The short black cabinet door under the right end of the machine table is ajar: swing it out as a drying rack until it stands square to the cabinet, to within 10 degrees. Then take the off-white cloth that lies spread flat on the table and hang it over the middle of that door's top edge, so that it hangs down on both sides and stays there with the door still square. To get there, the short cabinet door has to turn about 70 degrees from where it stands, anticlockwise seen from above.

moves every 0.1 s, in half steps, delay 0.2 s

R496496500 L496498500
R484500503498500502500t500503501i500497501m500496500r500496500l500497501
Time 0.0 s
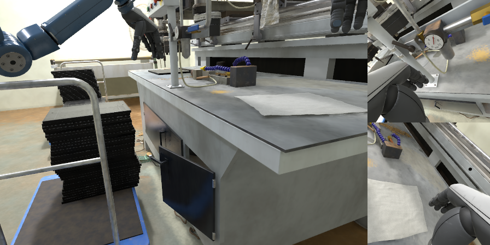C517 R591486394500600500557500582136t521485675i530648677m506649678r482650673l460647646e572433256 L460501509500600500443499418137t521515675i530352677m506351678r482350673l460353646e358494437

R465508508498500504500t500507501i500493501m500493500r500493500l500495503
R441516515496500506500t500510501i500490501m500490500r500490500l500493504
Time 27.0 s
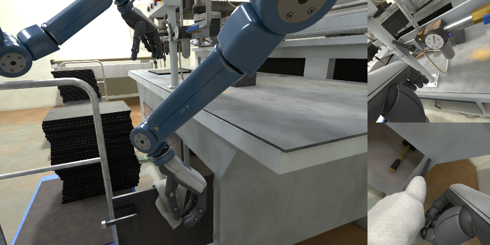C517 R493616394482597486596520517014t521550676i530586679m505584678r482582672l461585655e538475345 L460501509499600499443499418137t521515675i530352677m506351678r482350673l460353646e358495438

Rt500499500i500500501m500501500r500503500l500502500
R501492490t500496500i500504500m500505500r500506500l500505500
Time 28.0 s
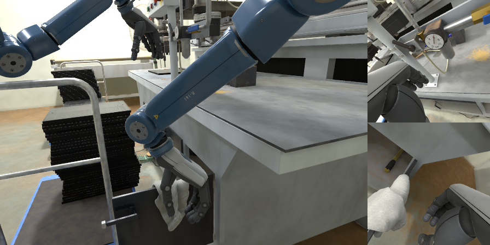C517 R493602384482597486596520517029t521541677i530592678m505592678r482592673l460596655e549466339 L460501509500600499443499418137t521515675i530352677m506351678r482350673l460353646e358495438

R493442476t500499500i500501500m500501500r500501500l500501500
R493454484t500497500i500503500m500503500r500503500l500503500
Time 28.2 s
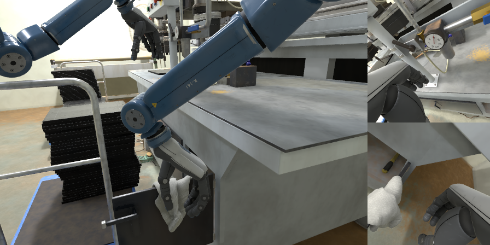C517 R493594381482598487596520518032t521540677i530593678m505593678r482594673l460597655e552463337 L460501509500600499443499418137t521515675i530352677m506351678r482350673l460353646e358495438

R493466488t501494500i500506500m500506500r500505500l501506500
R498480492t501491500i500509500m500509500r500509500l501509500
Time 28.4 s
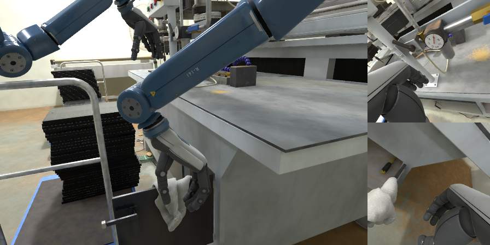C517 R492588379482597486596520517035t521538677i530595678m505595678r482596673l460598655e554461336 L460501509500600499443499418137t521515675i530352677m506351678r482350673l460353646e358495438

Rt500489500i500510500m500511500r500511500l500510500
Rt500491500i500509500m500509500r500509500l500509500
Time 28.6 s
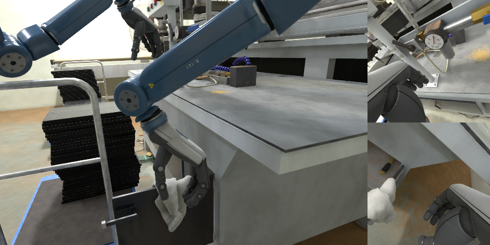C517 R491585377482597486596520517043t521534677i530599678m505599678r482599673l461603655e555459336 L460501509499600499443499418137t521515675i530352677m506351678r482350673l460353646e358495438

hold
hold
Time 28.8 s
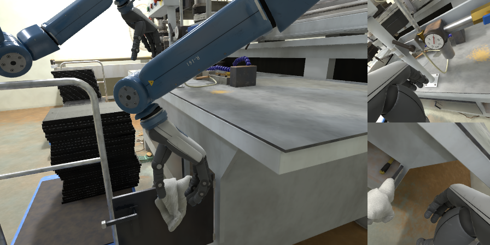C517 R492585377482597486596520517057t521528677i530605678m505606678r482607673l461609655e555459335 L460501509499600499443499418137t521515675i530352677m506351678r482350673l460353646e358495438

hold
R498498498
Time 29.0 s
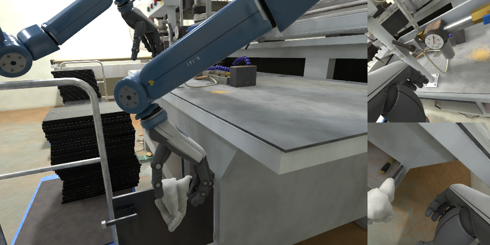C517 R492585377482597486596520517064t521524677i530609678m505609678r482610673l461613655e555459335 L460501509499600499443499418137t521515675i530352677m506351678r482350673l460353646e358495438

R496498500
hold
hold
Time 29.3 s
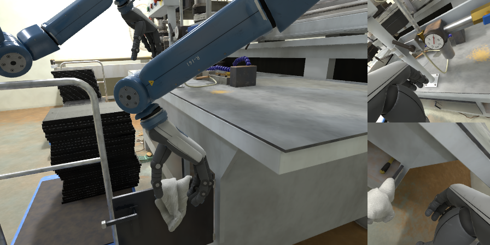C517 R491585377482597486596520517064t521524677i530610678m505609678r482610673l461613655e555459336 L460501509499600499443499418137t521515675i530352677m506351678r482350673l460353646e358495438

hold
hold
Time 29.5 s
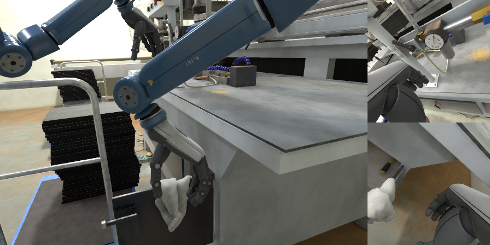C517 R491585377482597486596520517064t521524677i530610678m505609678r482610673l461613655e555459336 L460501509499600499443499418137t521515675i530352677m506351678r482350673l460353646e358495438

hold
hold
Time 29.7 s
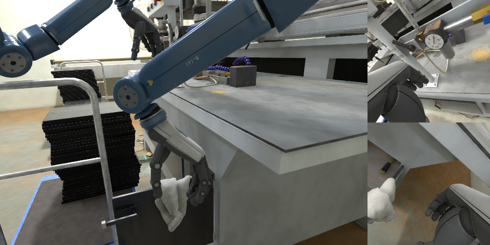C517 R491585377482597486596520517064t521524677i530610678m505609678r482610673l461613655e555459336 L460501509499600499443499418137t521515675i530352677m506351678r482350673l460353646e358495438

hold
hold
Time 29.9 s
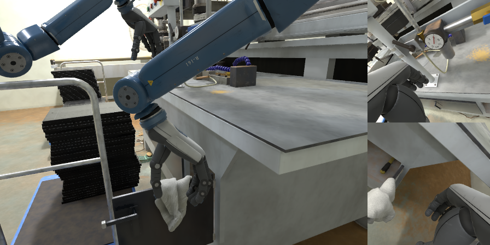C517 R491585377482597486596520517064t521524677i530610678m505609678r482610673l461613655e555459336 L460501509499600499443499418137t521515675i530352677m506351678r482350673l460353646e358495438

hold
hold
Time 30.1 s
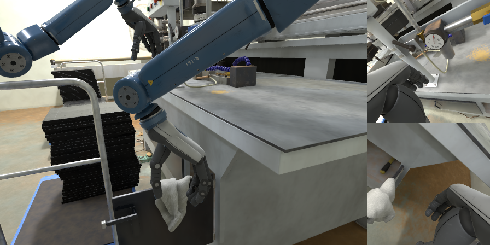C517 R491585377482597486596520517064t521524677i530610678m505609678r482610673l461613655e555459336 L460501509499600499443499418137t521515675i530352677m506351678r482350673l460353646e358495438

hold
hold
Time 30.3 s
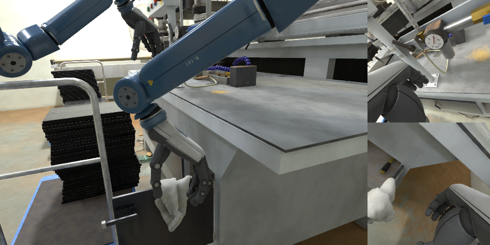C517 R491585377482597486596520517064t521524677i530610678m505609678r482610673l461613655e555459336 L460501509499600499443499418137t521515675i530352677m506351678r482350673l460353646e358495438

done
